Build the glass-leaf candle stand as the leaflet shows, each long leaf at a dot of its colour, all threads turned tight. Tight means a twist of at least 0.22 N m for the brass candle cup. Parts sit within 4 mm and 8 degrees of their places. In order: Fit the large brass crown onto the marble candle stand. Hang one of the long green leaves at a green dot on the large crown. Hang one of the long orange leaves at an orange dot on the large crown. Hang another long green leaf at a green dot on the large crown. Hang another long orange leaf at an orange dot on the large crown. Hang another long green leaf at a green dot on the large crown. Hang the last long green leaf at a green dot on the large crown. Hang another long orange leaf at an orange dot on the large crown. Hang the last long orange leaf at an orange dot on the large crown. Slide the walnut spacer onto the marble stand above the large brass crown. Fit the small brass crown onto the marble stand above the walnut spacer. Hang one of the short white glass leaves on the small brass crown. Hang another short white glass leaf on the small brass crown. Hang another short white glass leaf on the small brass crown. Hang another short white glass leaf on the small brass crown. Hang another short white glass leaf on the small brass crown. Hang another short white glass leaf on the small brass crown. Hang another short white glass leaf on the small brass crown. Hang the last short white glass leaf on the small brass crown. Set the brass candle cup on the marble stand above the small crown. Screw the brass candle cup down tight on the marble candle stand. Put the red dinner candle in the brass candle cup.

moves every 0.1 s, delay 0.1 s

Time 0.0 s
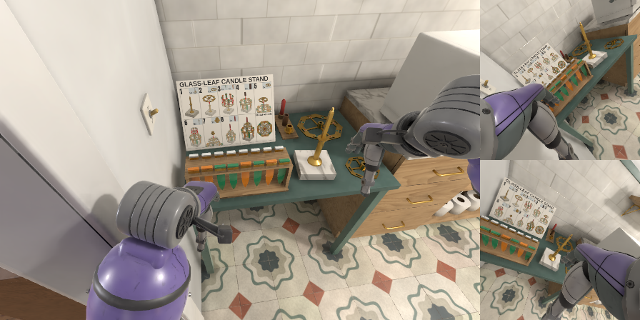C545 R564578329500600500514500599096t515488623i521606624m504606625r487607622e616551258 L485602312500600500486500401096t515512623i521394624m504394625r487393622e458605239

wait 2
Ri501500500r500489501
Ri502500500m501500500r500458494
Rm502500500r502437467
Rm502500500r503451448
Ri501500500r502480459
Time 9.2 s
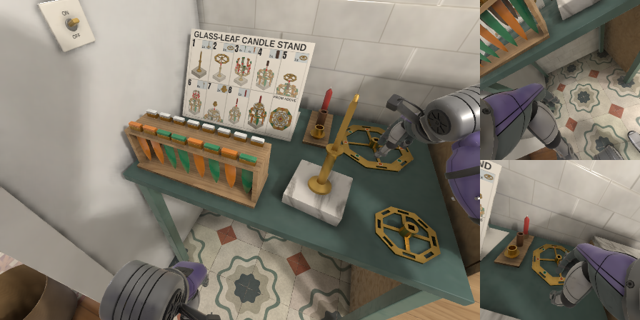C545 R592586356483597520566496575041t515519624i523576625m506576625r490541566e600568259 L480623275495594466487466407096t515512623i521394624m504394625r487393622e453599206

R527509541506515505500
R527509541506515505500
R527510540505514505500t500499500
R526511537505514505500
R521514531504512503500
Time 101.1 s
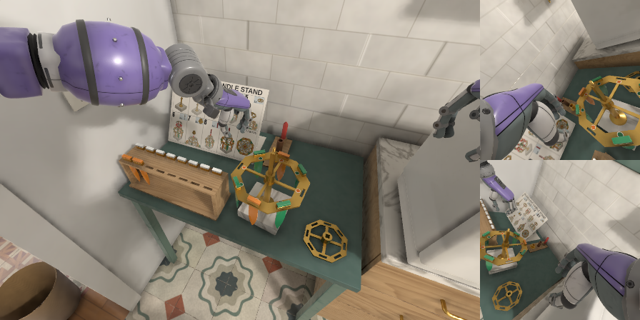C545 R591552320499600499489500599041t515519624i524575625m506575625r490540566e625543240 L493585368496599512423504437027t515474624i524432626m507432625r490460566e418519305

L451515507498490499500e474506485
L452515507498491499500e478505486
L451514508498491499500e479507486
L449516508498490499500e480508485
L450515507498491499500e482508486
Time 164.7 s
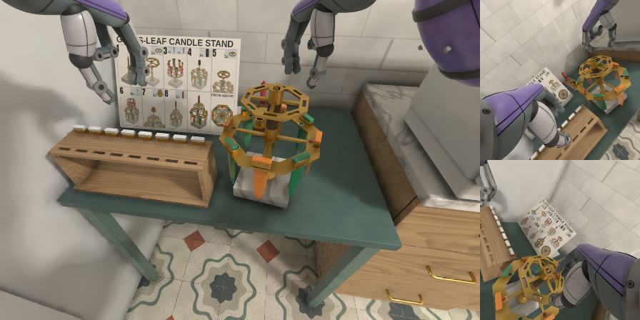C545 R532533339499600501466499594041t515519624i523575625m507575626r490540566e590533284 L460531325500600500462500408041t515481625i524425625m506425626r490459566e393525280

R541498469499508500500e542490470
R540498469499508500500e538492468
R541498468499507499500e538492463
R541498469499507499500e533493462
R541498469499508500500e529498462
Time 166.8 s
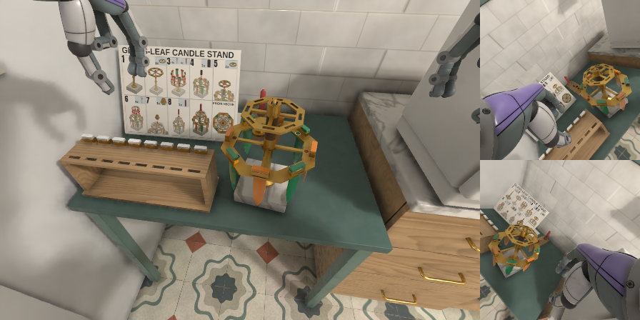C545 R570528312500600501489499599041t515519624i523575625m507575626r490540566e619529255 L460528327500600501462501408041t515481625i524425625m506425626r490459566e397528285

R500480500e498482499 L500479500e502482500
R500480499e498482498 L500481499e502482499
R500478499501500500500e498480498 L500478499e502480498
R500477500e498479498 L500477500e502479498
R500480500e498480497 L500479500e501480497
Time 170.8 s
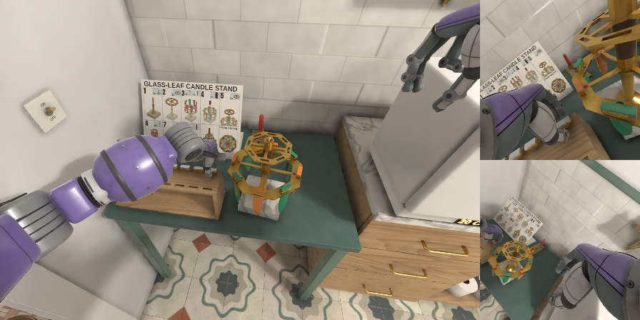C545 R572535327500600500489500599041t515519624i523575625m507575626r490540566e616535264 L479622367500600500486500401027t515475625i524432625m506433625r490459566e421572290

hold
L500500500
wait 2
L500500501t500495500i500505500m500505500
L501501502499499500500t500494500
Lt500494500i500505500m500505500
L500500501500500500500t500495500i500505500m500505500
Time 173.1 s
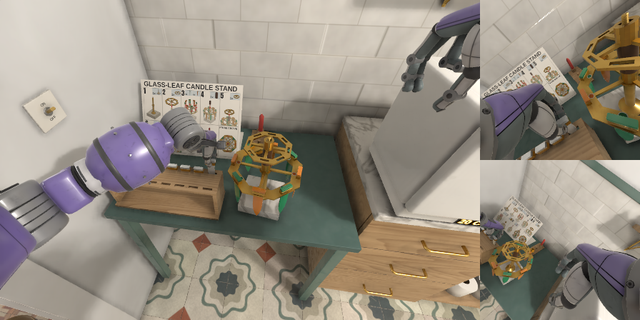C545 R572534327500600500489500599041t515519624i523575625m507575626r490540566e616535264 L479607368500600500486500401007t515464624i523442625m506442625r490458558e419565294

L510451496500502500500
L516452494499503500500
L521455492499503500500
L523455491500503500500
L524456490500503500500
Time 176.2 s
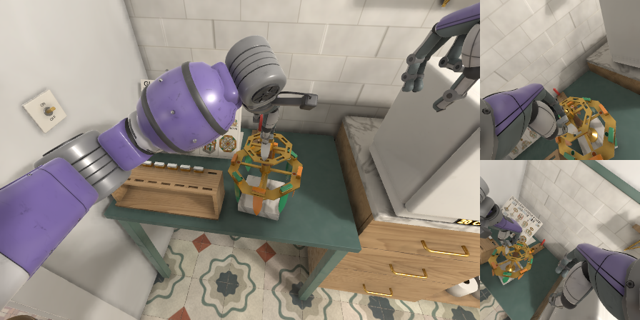C545 R572534327500600500489500599041t515519624i523575625m507575626r490540566e616535264 L517575352501600502476502403007t515464624i523442625m506442625r490458556e444556308

L500502500
L500506499
L500512499
L500518500
L501524500
L501526499
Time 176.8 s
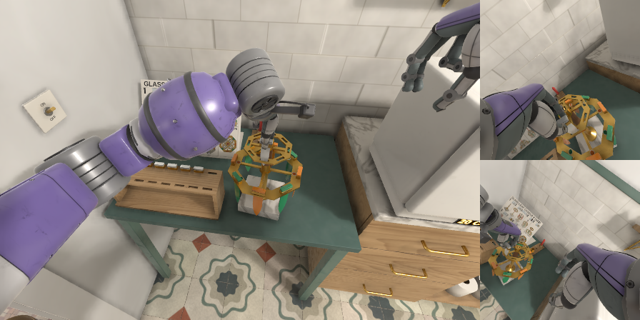C545 R572535327500600500489500599041t515519624i523575625m507575626r490540566e616535264 L518582352501600502476502403007t515464624i523442625m506442625r490458556e443560306

L501522499
L501516500
L500510500t500485495i499508498r500499499e498501499
L500505500
L500501500
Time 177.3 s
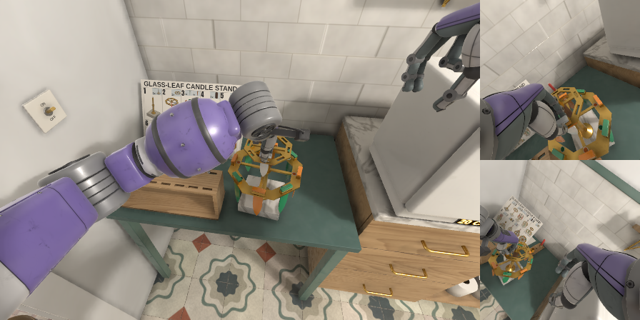C545 R572534327500600500489500599041t515519624i523575625m507575626r490540566e616535264 L518591351500600502476502403007t515464624i523442626m506442625r490457556e442563304

hold
hold
L500501500t501489497i499505498m500506498
Lt500496499i500502499m500502499
Lt500501500i500499500m500499500
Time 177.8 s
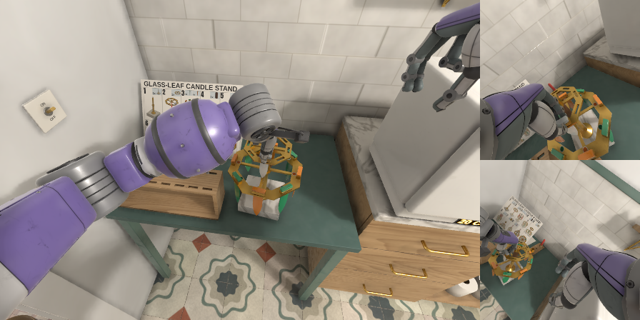C545 R572535327500600500489500599041t515519624i523575625m507575626r490540566e616535264 L518592351501600502476502403008t514465625i523442626m507442626r490457555e442564304

Li500498500
Lt500501500i500498500m500498500
L500499500t500502500i500498500m500498500
L500496500t500505500i500494500m500495500r500501502
L500491500t501508500i500492500m500493500r500501505
L499484500r500501505
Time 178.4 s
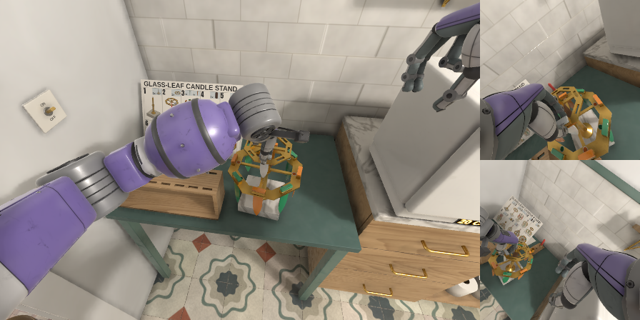C545 R572535327500600500489500599041t515519624i523575625m507575626r490540566e616535264 L518590351501600502476502403021t514471625i524435626m506435626r490458558e442563304

L496479501500499500500r500501505
L489480504t500501500r500501505
L480483508r500501504
L470491511499499500500r500501503
L462498514499498500500
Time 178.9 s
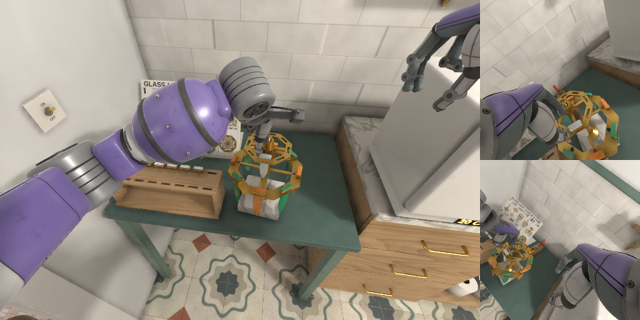C545 R572535327500600500489500599041t515519624i523575625m507575626r490540566e616535264 L512581354501600502477502403028t515475625i524432626m507432626r490459565e437559305

L456505516499498501500
L456510516500498501500e468498489
L458517515500497500500e469500487
L462524514500497500500
L465531513500498500500
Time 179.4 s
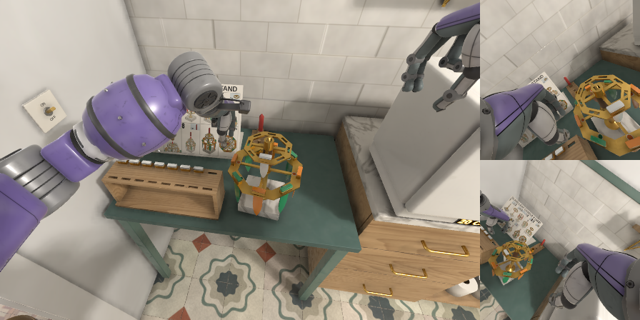C545 R572535327500600500489500599041t515519624i523575625m507575626r490540566e616535264 L489586362500600501482501402028t515475625i524432626m506432626r490460566e421559299

L467535512500498500500
L470536511500498500500
L472537510500498500500
L478536508500498500500
L485534505
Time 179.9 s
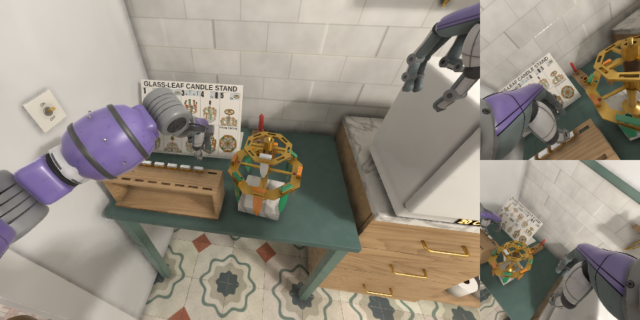C545 R572534327500600500489500599041t515519624i523575625m507575626r490540566e616535264 L472606368500600500485500401028t515475625i524432626m506432626r490460566e414564291

L492531503
L496529501
L499523500
L500517500
L500510500e502500500
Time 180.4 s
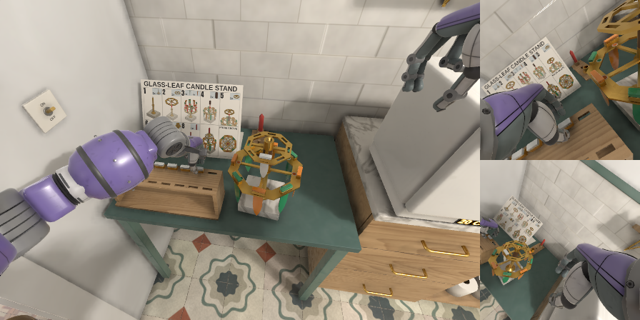C545 R572534327500600500489500599041t515519624i523575625m507575626r490540566e616535264 L468621369500600500486500401028t515475625i524432626m506432626r490460566e415569288

L500506500e500499501
hold
hold
hold
hold
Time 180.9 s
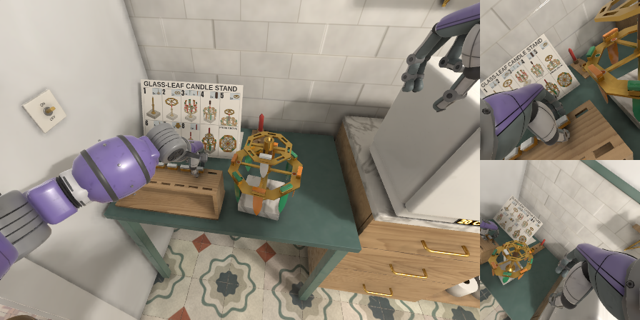C545 R572534327500600500489500599041t515519624i523575625m507575626r490540566e616535264 L468623369500600500486500401028t515475625i524432626m506432626r490460566e415569288

Lt500496500i500504500m500504500
L500501501t500496499i500502499m500502499
Lt501491498i500505499m500504499r500500499
Lt500495500i500505500m500505500r500500501
Li500503500r500500501
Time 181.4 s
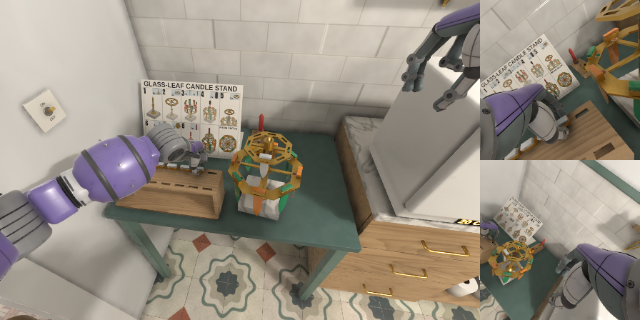C545 R572534327500600500489500599041t515519624i523575625m507575626r490540566e616535264 L468623369500600500486500401015t515467624i524437625m506437625r490460565e415569288

Lt500499500i500504500m500504500
Lt500496500i500505500m500505500
Lt500496500m500505500
Lt500501500m499500500
Lt500495498i499502499m500502498r500500499
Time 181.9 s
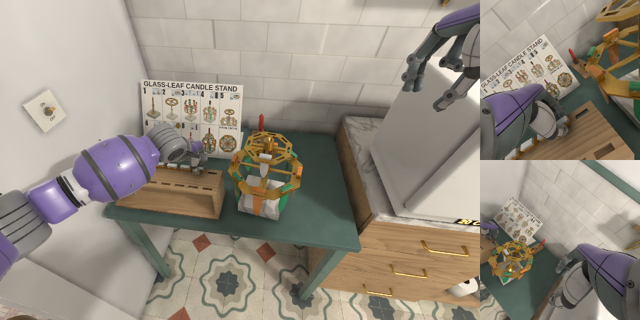C545 R572534327500600500489500599041t515519624i523575625m507575626r490540566e616535264 L468623369500600500486500401010t515467625i524442626m506442626r490460566e415569288

Lt501489496i499504498m500504497r500500497
Lt501485495i499505498m500507497
L500497500r500500497
L500491500i499506498r500500497
L500481500
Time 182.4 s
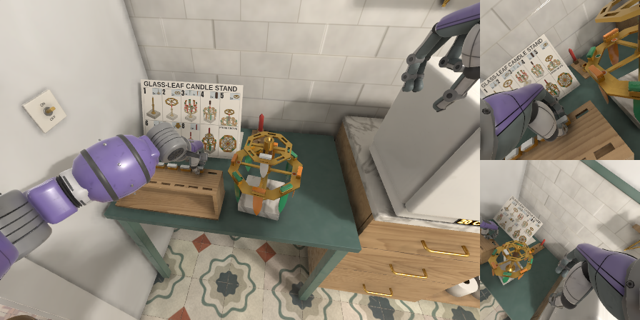C545 R572534327500600500489500599041t515519624i523575625m507575626r490540566e616535264 L468621369500600500486500401008t515464624i524442625m507442625r490460562e415568289

L501471500r500500497
L501460500
L503453501499502500500r500499497
L508452501499505500500
L515453502500508500500
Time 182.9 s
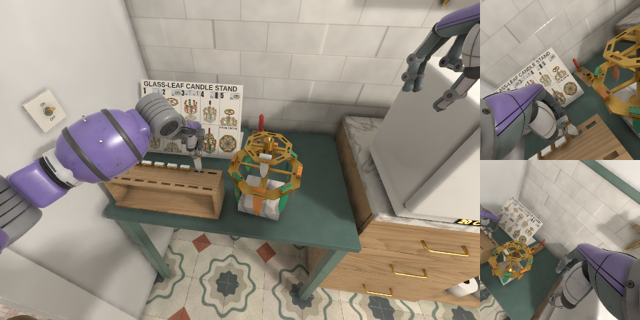C545 R572534327500600500489500599041t515519624i523575625m507575626r490540566e616535264 L471597370500600500481500402008t515464624i524442625m507442625r490459558e413561292

L523458503499511501500r500499498e510481517
L529458504499514500500
L532459505500516500500
L533462505500516500500
L535463505500516500500
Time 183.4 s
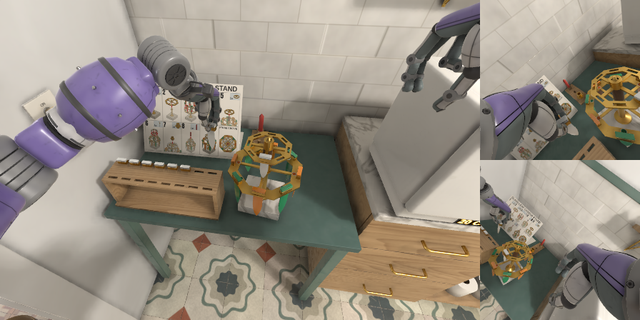C545 R572535327500600500489500599041t515519624i523575625m507575626r490540566e616535264 L486577372500600500458500409008t515464624i524442625m507442625r490458556e422551303

L536467505500516500500
L540475505500516499500
L544483505500516499500
L548491506500516500500
L549497505500516500500
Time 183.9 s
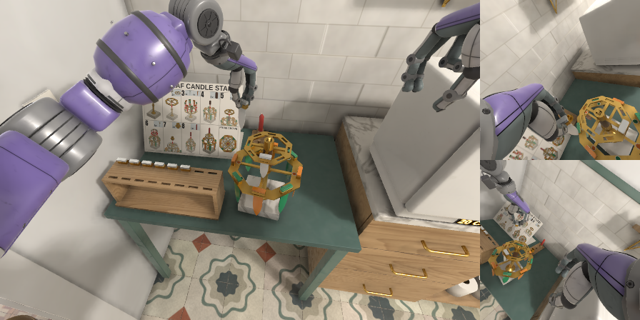C545 R572535327500600500489500599041t515519624i523575625m507575626r490540566e616535264 L509565375500600499432499427008t515464624i524442625m507442625r490458556e441543311

L549500501500516500500
L548501497501516499500
L538505494501513499500
L530508492501511500500
L519511493500508500500
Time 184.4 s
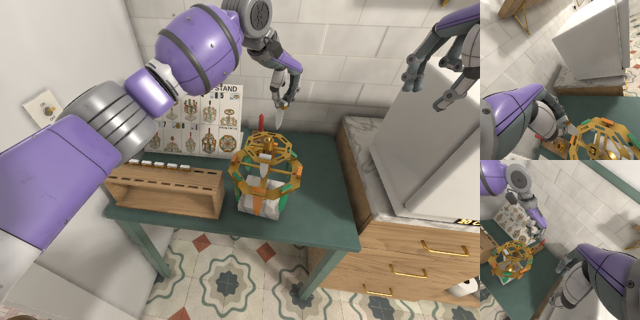C545 R572535327500600500489500599041t515519624i523575625m507575626r490540566e616535264 L531567373499600500415499447008t515464624i524442625m507442625r490458556e460540313

L510512496500505499500
L503510499
L501505499
L500503499
L500501500
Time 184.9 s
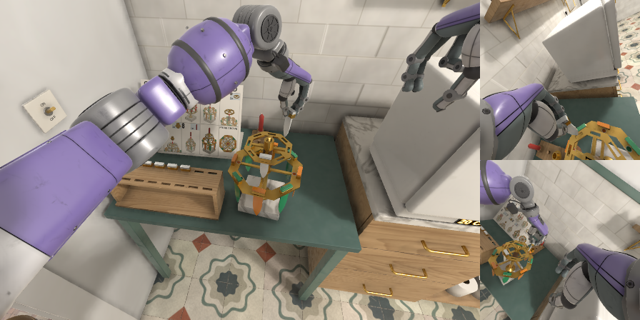C545 R572534327500600500489500599041t515519624i523575625m507575626r490540566e616535264 L534571372500600500413500451008t515464624i524442625m507442625r490458556e461543312

hold
hold
L500501500
L499502500501498499500
L499503500502497498500
L499503500502496498500e491504500
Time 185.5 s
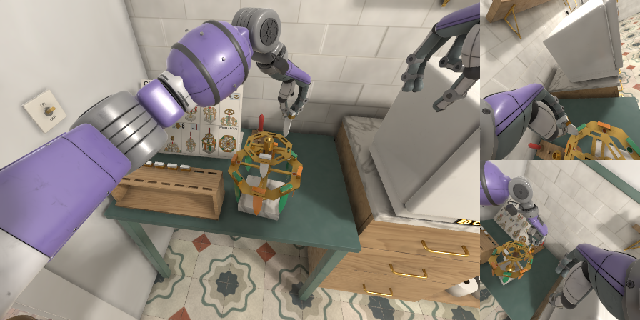C545 R572535327500600500489500599041t515519624i523575625m507575626r490540566e616535264 L534572372502600501414502449008t515464624i524442625m507442625r490458556e460544312

L499504500
L499505500501498499500
L500505500
L500505500
L500504500
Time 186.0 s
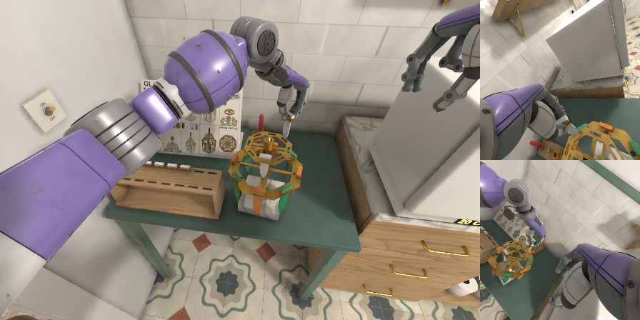C545 R572534327500600500489500599041t515519624i523575625m507575626r490540566e616535264 L534574372503600503416504446008t515464624i524442625m507442625r490458556e458546312

L500503500
L500502500
hold
hold
hold
L500502500
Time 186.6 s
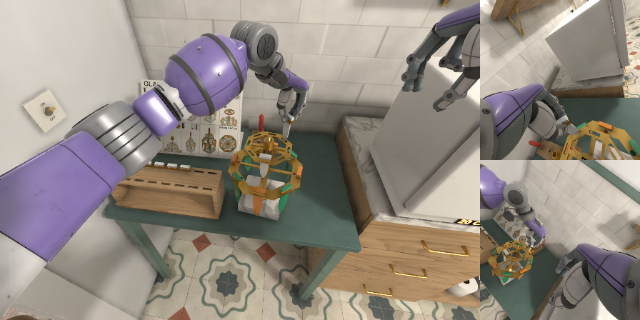C545 R572534327500600500489500599041t515519624i523575625m507575626r490540566e616535264 L534576372503600503416504446008t515464624i524442625m507442625r490458556e458547312

L500506500
L500513500
L500519500
L500524500
L500525500
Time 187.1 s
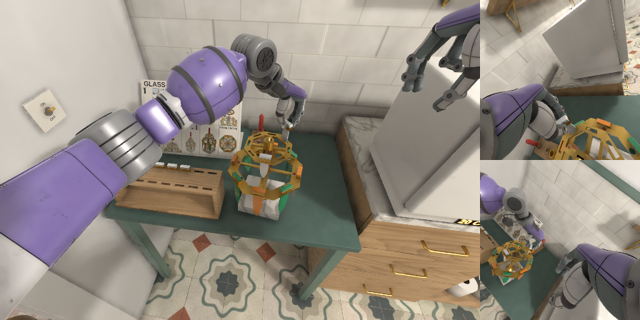C545 R572535327500600500489500599041t515519624i523575625m507575626r490540566e616535264 L534583372503600503416504446008t515464624i524442625m507442625r490458556e457551310

L500523500
L500515501
L499509501
L499504501t502488496r500499500
hold
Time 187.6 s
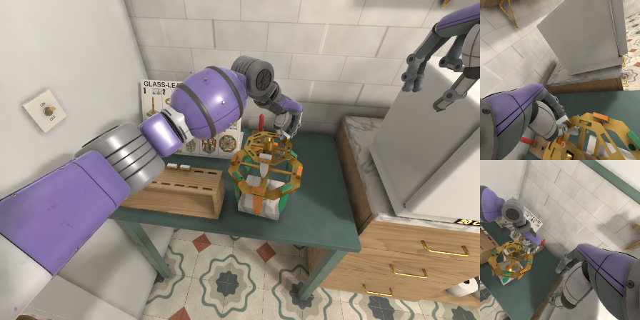C545 R572534327500600500489500599041t515519624i523575625m507575626r490540566e616535264 L533591373503600503416504446008t515464624i524442625m507442625r490457556e458554309

L500501500
hold
hold
Lt501491497i499505498m499505498
L500501500t500497499i500502499m500502499
Lt500501500i500499500m500499500
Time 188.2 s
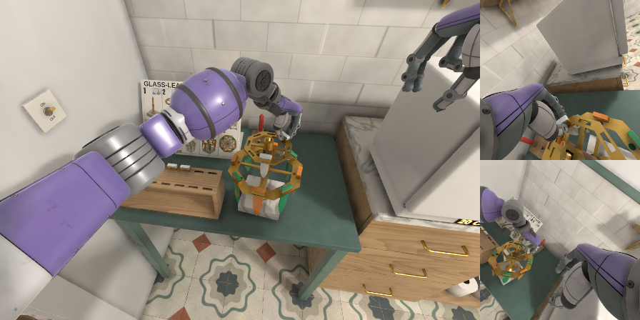C545 R572534327500600500489500599041t515519624i523575625m507575626r490540566e616535264 L533592373503600503416504446008t515465624i524442625m506442625r490457556e458554309

Lt500501500i500498500m500498500
Lt500501500i500498500m500498500
L500499500t500502500i500497500m500498500
L500495500t500506500i500494500m500494500r500501501
L500490500t500506500i500493500m500493500r500501505
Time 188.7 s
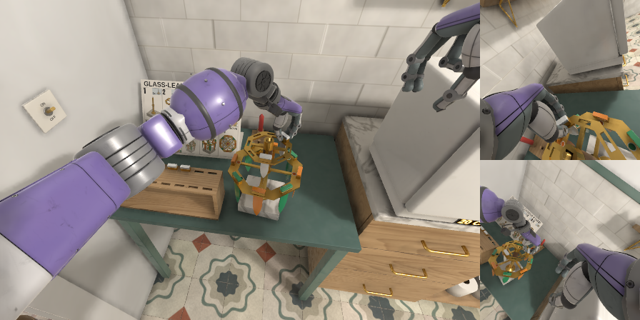C545 R572535327500600500489500599041t515519624i523575625m507575626r490540566e616535264 L533591373503600503416504446016t515469624i524437625m507438625r490457556e458554309

L498483500t500505500m500494500r500503507
L494477500500498500500r500502507
L484478500500495500500r500501505
L473483500499492500500
L461490500499489500500e464500498
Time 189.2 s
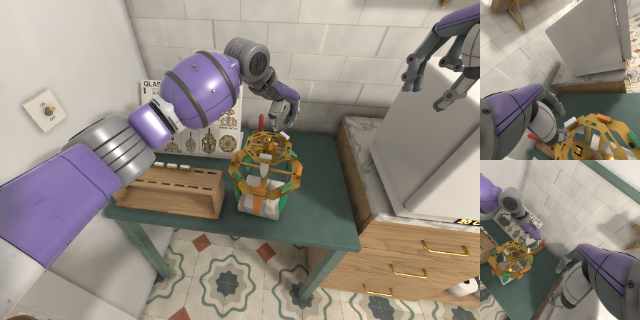C545 R572535327500600500489500599041t515519624i523575625m507575626r490540566e616535264 L524580373503600503421504439027t515474624i524432625m507432625r490460565e451551310

L453497499499486500500r500500501
L448502499499485500500
L448504499499485500500
L448508499499485501500
L451513499499485501500
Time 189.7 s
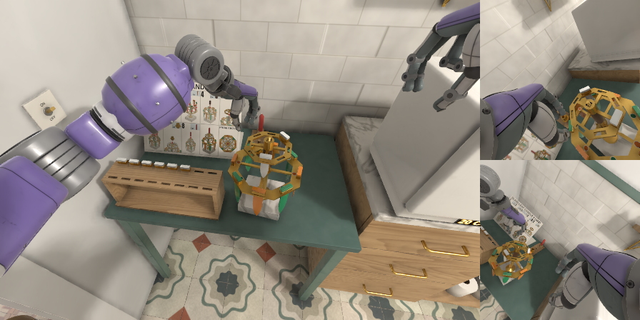C545 R572534327500600500489500599041t515519624i523575625m507575626r490540566e616535264 L499582372502600503439504421027t515474624i524432625m507432625r490460566e429555304

L453519500499484500500
L455525500498484500500
L456529500498485501500
L458532500499485501500e478507482
L460533499500485501500
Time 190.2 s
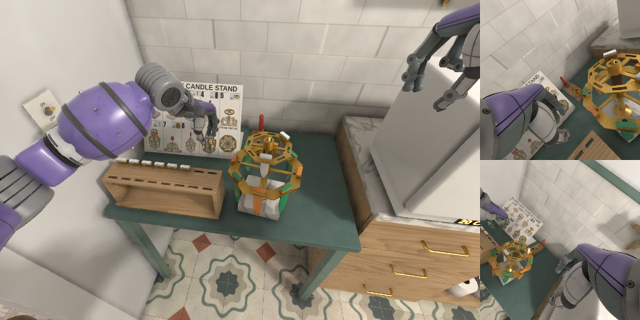C545 R572534327500600500489500599041t515519624i523575625m507575626r490540566e616535264 L474596372501600501465501406027t515474624i524432625m507432625r490460566e414560294

L461534499499486501500
L468533500499488500500
L475533500500491500500
L485532500500495500500
L492531500500497501500
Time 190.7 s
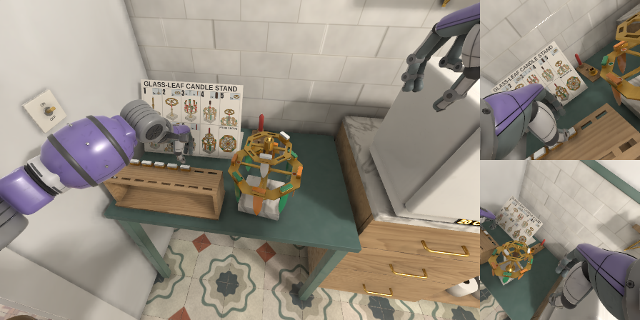C545 R572534327500600500489500599041t515519624i523575625m507575626r490540566e616535264 L458616371501600500485500401027t515474624i524432625m507432625r490460566e409565287

L498526500
L501519500
L501513499
L500506500
hold
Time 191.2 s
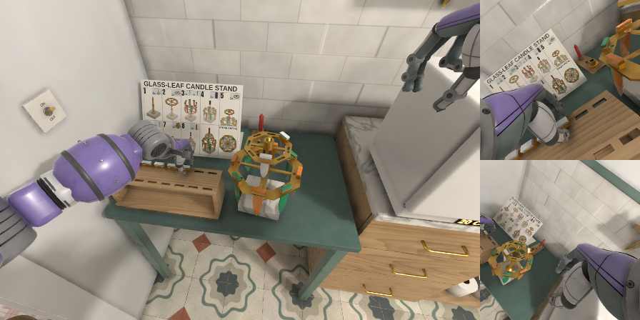C545 R572534327500600500489500599041t515519624i523575625m507575626r490540566e616535264 L458623371500600500485500401027t515474624i524432625m507432625r490460566e411568285

hold
hold
L499500499t500496500i500504500m500505500
hold
Li500504500m500505500
L499500500t500497500i500504500m500505500
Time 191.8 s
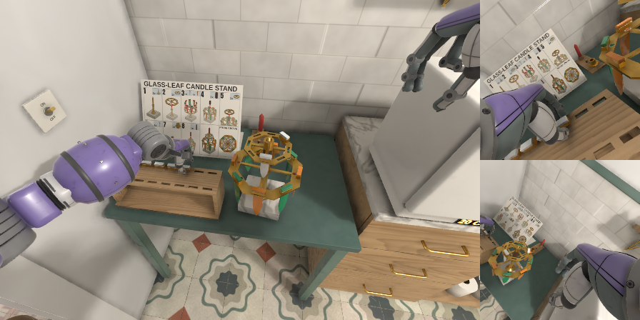C545 R572534327500600500489500599041t515519624i523575625m507575626r490540566e616535264 L458623371500600500485500401019t515470624i524436625m507437625r490460566e411568285

Li500504500m500505500
Lt500497500i500504500m500505500
Lt500497500i500504500m500505500
Lt500497500i500504500m500505500
Lt500501500i500504500m500500499
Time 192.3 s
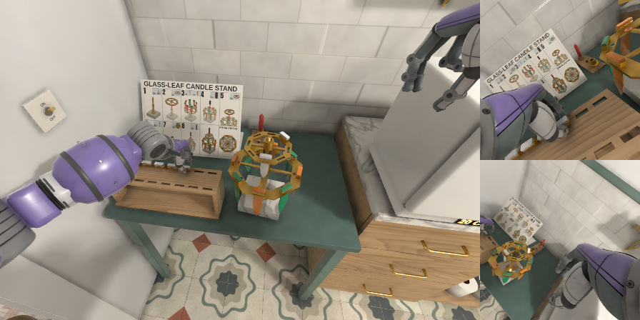C545 R572534327500600500489500599041t515519624i523575625m507575626r490540566e616535264 L457623371500600500485500401010t515467624i524442625m507443626r490460566e411568285

Lt500498500i499501500m500502499
Lt500492498i499502499m499505498r500500498
Lt501486496i499504498m499507497r500500497
Lt501486495i499506497m499508496r500500497
Lt501486496i499507498r500500497
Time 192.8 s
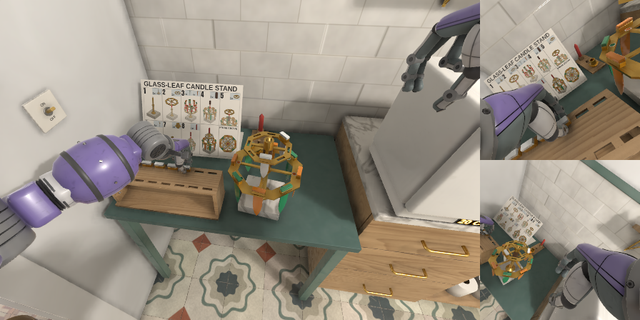C545 R572535327500600500489500599041t515519624i523575625m507575626r490540566e616535264 L457623371500600500485500401008t516466624i524443625m506444625r490460563e411568285

L500497500r500500497
L500492500m500508497r500500497
L500482500r500499497
L500471500
L501461500r500499497e493483506
